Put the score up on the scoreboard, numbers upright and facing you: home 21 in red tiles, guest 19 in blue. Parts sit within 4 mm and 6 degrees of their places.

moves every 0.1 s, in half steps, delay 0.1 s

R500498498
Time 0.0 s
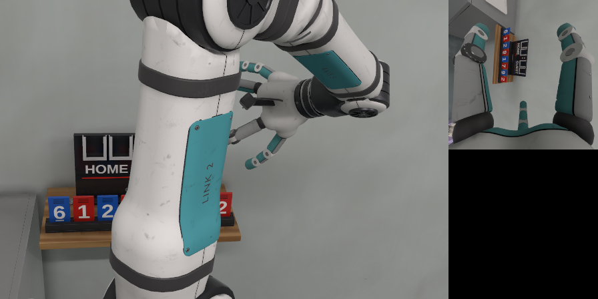C528 R515604473434549557549471582158t500410647i585472647m553573647r447573647l415472647e499526368

B500503496
B501512486
B503525473
B505538461
B507548450
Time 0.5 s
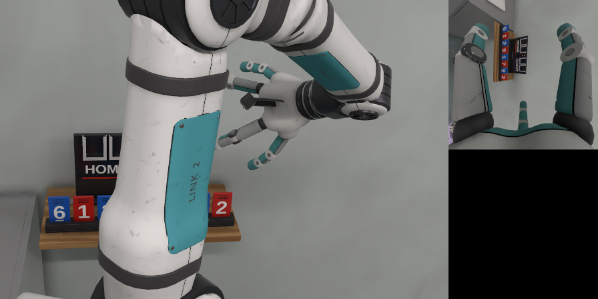C528 R515604473438549561555471578158t500410647i585472647m553573647r447573647l415472647e490526369

B508555440
B509561433
B510564430
B510564430
B510561433
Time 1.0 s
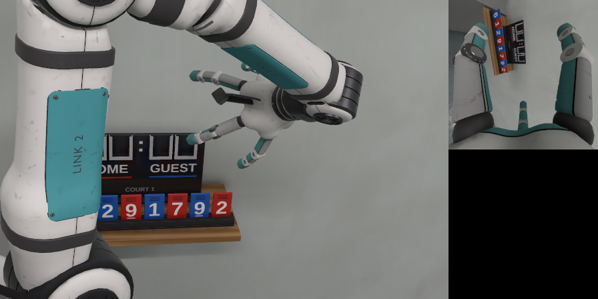C528 R513604475455549574572471563158t500410647i585472647m553573647r447573647l415472647e465526380

B509556438
B507549446
B505540456
R505500496 B504529469
B502516482
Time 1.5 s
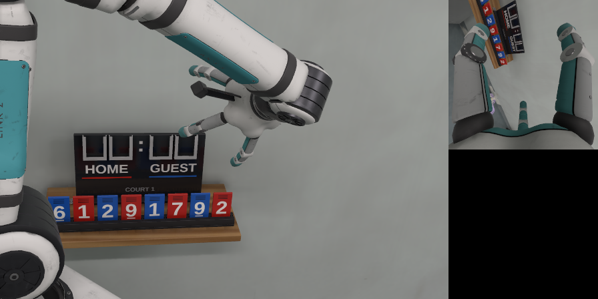C528 R512604477469549581582471549158t500410647i585472647m553573647r447573647l415472647e450526390

hold
hold
hold
hold
hold
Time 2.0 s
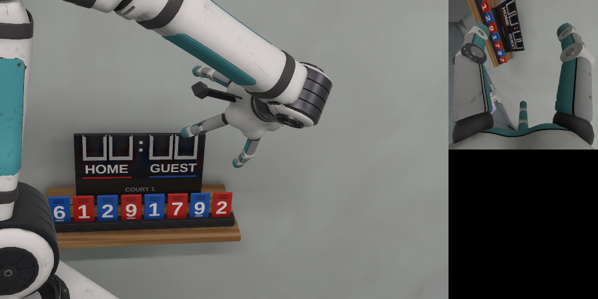C528 R513604476470549582583471548158t500410647i585472647m553573647r447573647l415472647e447526393

hold
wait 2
Ri501500499l499500499
Ri508498496l492498496
Ri516495491l484495491
Ri523492486l477492486
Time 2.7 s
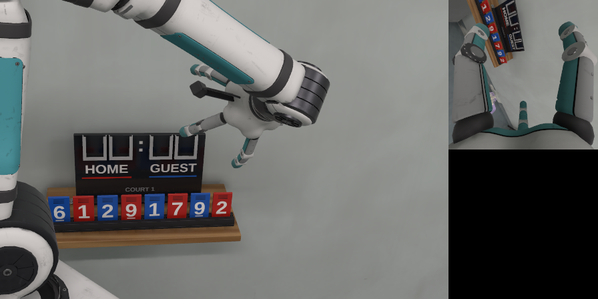C528 R513604477470549582583471548158t500410647i590471645m553573647r447573647l410471645e447526393

Ri517494489l483494489
Ri512496490l488496490
hold
hold
hold
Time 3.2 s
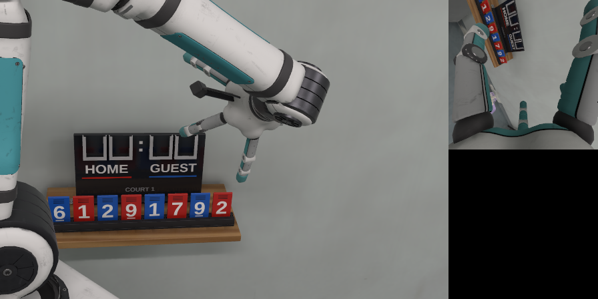C528 R513604477470549582583471548158t500410647i612464630m553573647r447573647l388464630e447526393

R500508509493496499500t500503500m498498500r502498500
R502520521486492498500t500507500m496495500r504495500
R505530536479486497500t500509500m495493500r505493500
R506536544471484496500t500510500m494492500r506492500
R506540548470482493500t500509500m494491500r506491500
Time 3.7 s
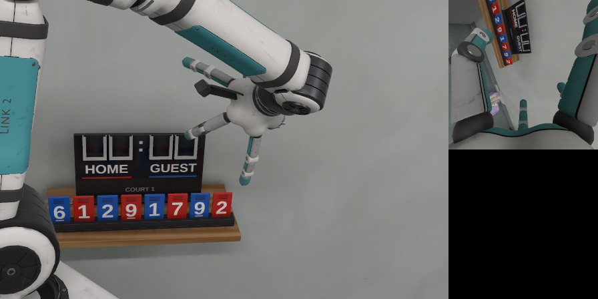C528 R513609482465559573578476557147t500419647i613463629m548566647r452566647l387463629e452526395

R505542549470482490500t500507500m494491500r506491500
R503542550470482488500t500505500m494491500r506491500
R503542550470484486500t500505500m494491500r506491500
R503542550472484485500t500506500m494491500r506491500
R503542550473482482500t500507500m493491500r507491500
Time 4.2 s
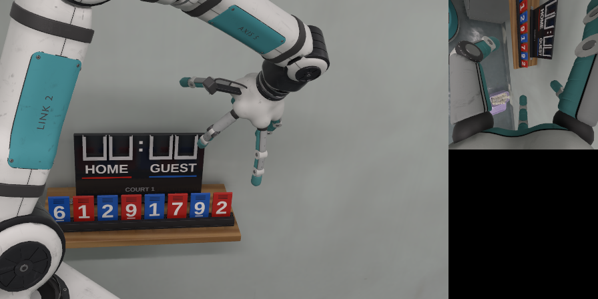C528 R514622495462580547566488574118t500430647i613463629m538553647r462552647l387463629e463530407

R504544552475482481500t500508500m493491500r507491500
R504544552477482480500t500508500m493491500r507491500
R503544550478482478500t500508500m493491500r507491500
R501544551479482477500t500508500m493491500r507491500
R501546551483482475500t500509500m493491500r507491500
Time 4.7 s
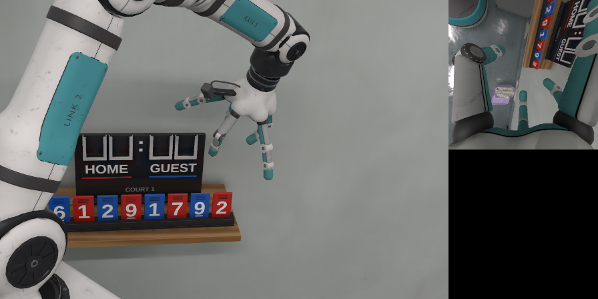C528 R515636510474595519549496587084t500443647i613463629m527538647r473538647l387463629e471538426

R503546550485480474500t500510500m493490500r507490500
R503546550484480472500t500510500m493490500r507490500
R501546551486480471500t500510499m493490499r507490499
R501546551490478471500t500511499m493490499r507490499
R502546548493478472500t500511500m493491500r507491500
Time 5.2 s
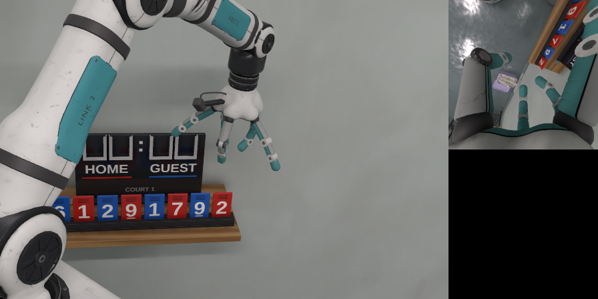C528 R516649524497600502530499595050t500459646i613463629m517523647r483523647l387463629e471547441

R502546548493478472500t500511500m494491500r506491500
R502546548495478471500t500511500m497496500r503496500
R501546551497476472500t500511500m497496500r503496500
R502546548499476471500t500511500
R503548546502476472500t500502499m498497499r502497499l500500501
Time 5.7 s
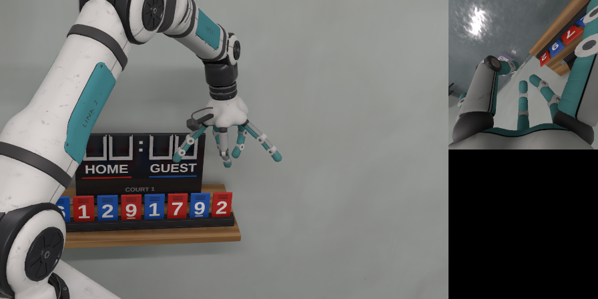C528 R517660537519598499511499599026t500475647i613463629m511516647r489516647l387463629e469555451

R503548546503474474500t500508495i499501502m494492495r506492495l501501502
R503546546503474474500t500503500i500500501m500500499r500500499l500500501
R502542544505476475500t500502500m499499499r501499499l501500501
R501534533506480481500t500505498i497501503m497496498r503496498l503501503
R502524521504484487500t500513493i494502505m493490494r507490494l505502505
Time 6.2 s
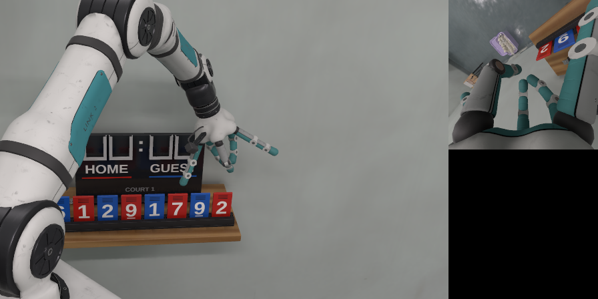C528 R518673550541591508488497599016t500482645i612464630m508512645r491512645l388464630e466564460

R503512510t500510494i492502507m495492495r505492495l508503507
Rt500493505i503499497m504507504r496507504l497499497
R501496497502500499500t500489506m504508504r496508504l495498495
Rt500493505i504499496m504508504r496508504l495498495
R500498496i504499496l497499497
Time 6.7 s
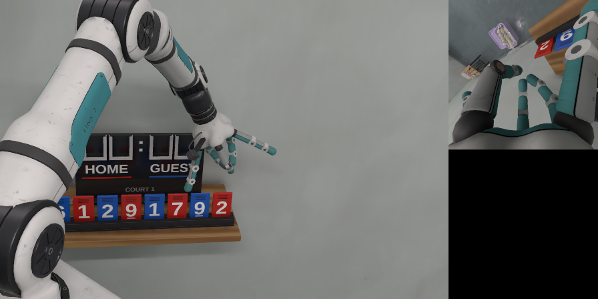C528 R519675553544589512482496598017t500482646i610464632m510512646r490512646l389464630e465566462

R501502497t500500501
R497518504i504499496
R492538511r500501500
R487562518
R486576525t500502500i503499497m499499500r501499500
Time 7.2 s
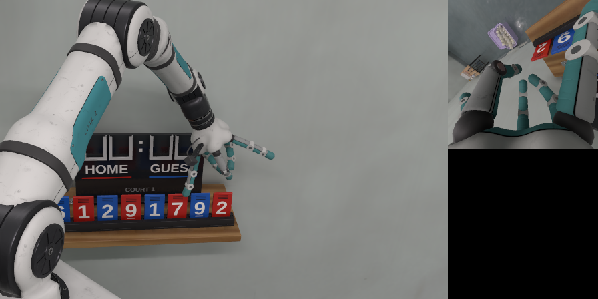C528 R517683555544589512483496598020t500482647i610465632m511514646r489514646l387463629e465572466

R490580521500498500500t500505500m497497500r503496500
R498572514t500505500m497496500
R505552506t500505500m497496500r503496500
R506534499t500505500m497496500r503496500
R505514497t500505500m497496500r503496500
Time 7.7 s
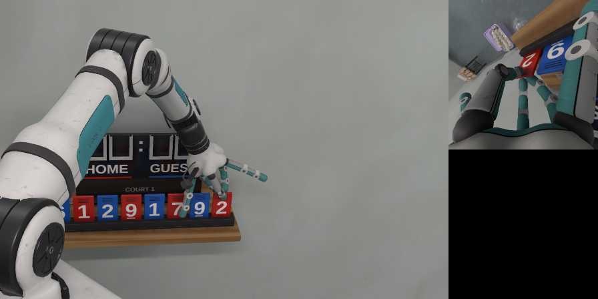C528 R517699559544589512482496598009t500488647i610465632m508510647r492510647l387463629e466584471

Rt500505500m496496500r504496500
Rt500505497m497496497r503496497l500500501
Rt500514490i501500499m492489491r508489491l505501504
Rt500522483i498501502m488483485r513483485l506502505
Rt500523483i495501504m487482485r513482485l508503507
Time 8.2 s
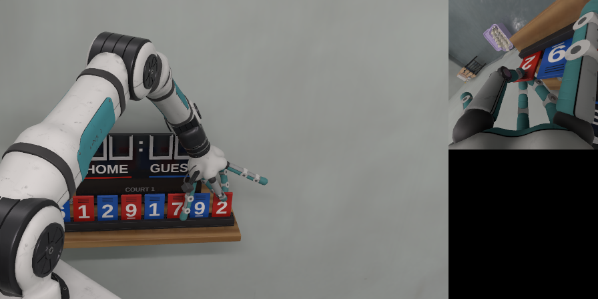C528 R517701559544589512482496598003t500491646i609465633m506508647r494508647l390464632e466586472

R500496496i494501505l505502504
R500494496i494501504l503501502
R500494496i496502503l502500501
Ri497501502
hold
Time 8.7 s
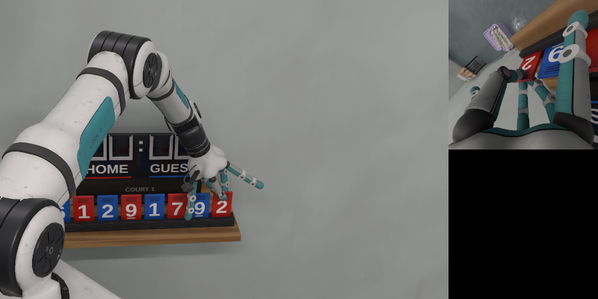C528 R517700559544589512482496598003t500492646i599468641m506508646r494508646l403468642e466585471

hold
R501478497
R501456497
R501426497l496499498
R498408496
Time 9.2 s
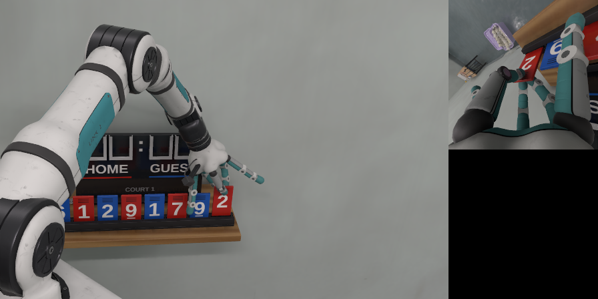C528 R517695559544589512482496598003t500492646i597468642m506508646r494508646l404468642e466583470

R494394496
R485396496
R462406499l501501501
R437422500
R416442502
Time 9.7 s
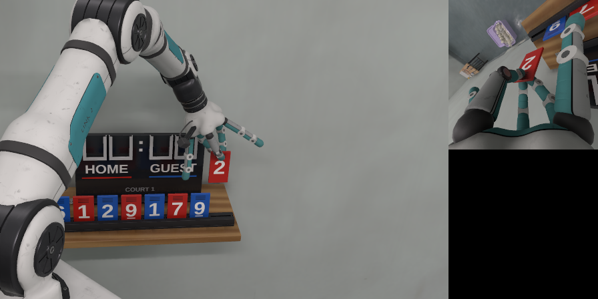C528 R511669559544589512482496598003t500492646i597468642m506508646r494508646l401468640e462568464

R404458501l499500499
R398470502
R398472502
R398474502
R398474502
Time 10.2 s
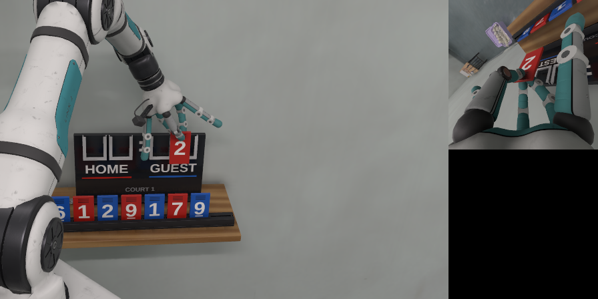C528 R482659561545589512482496598003t500492646i597468642m506508646r494508646l404469643e448559460

R397474500
R397472500
R398472502
R398474502
R399476504
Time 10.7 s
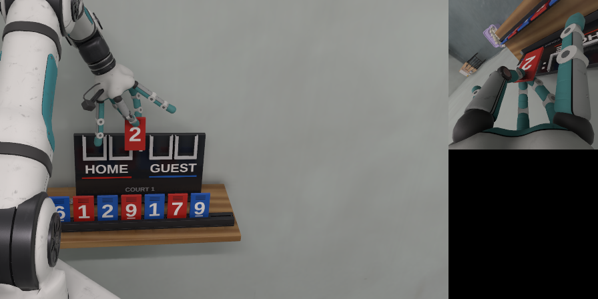C528 R457653561544589512482496598003t500492646i597468642m506508646r494508646l404469643e438558459

R400476510
R411482529
R429490549
R455498554
R479500544
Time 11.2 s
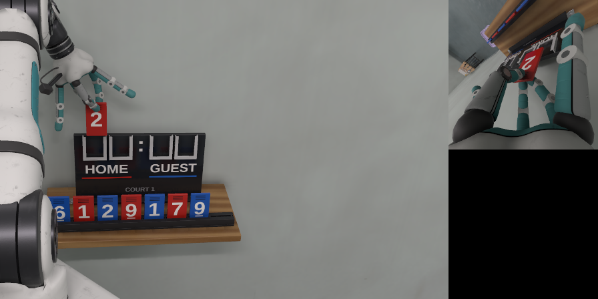C528 R434649570544589512482496598003t500492646i597468642m506508646r494508646l404469643e428566464

R496500522
R500498504
hold
hold
hold
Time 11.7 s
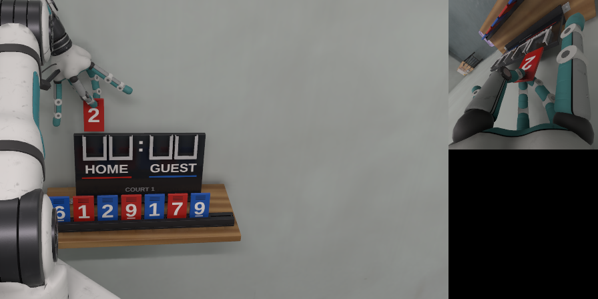C528 R432649574544589512482496598003t500492646i597468642m506508646r494508646l404469643e426574468

hold
hold
R502498495
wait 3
R499504498
R499512498500498500500
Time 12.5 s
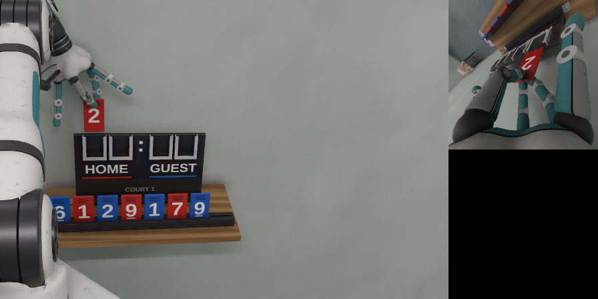C528 R433650574544589512482496598003t500492646i597468642m506508646r494508646l404469643e426574468

R500518496
R500522496
R500536496
R500552496
R502560495
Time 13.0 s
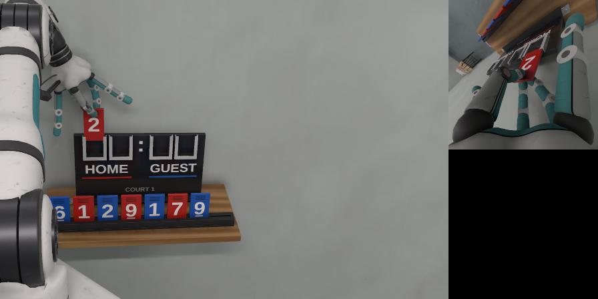C528 R432658574544589512481496598003t500492646i597468642m506508646r494508646l404469643e426576469

R501558497500500500500t500517489i502500499m490487489r510486489l497499498
R501538497t500506497i501500500m496495497r504495497l499500499
R500520496t500499500m501500500r500501500l499500500
hold
R502500495t500500499i499500500m500500499r500501499l498499499
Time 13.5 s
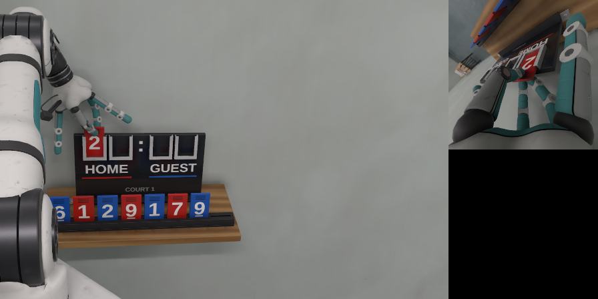C528 R432669574544589512481496598006t500490647i597468642m507509647r493509647l405470644e425581471

Rt500500499i499500501m500500499r500500499
Rt500497499i502499499m502502499r498502499l497499498
Rt500492500i507498495m504505500r497504500l493497495
Ri509497494m504506499r497504500l492497494
Rt500496501i506498496m503504501l488496491
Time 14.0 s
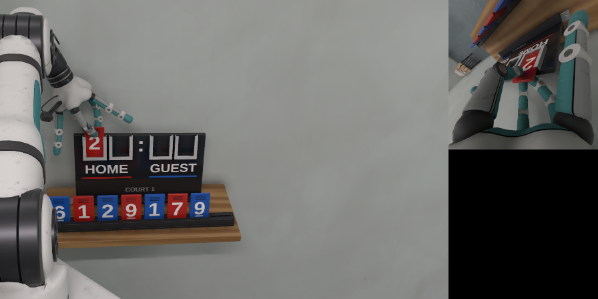C528 R433669574544589512481496598017t500483646i600467640m510513646r491513646l400467640e425581471

R499496498i511497491m501501501l492497494
R499482498i507498494
R500464496i506498494l496499496
R501448479i504498496l494498495
R503444461
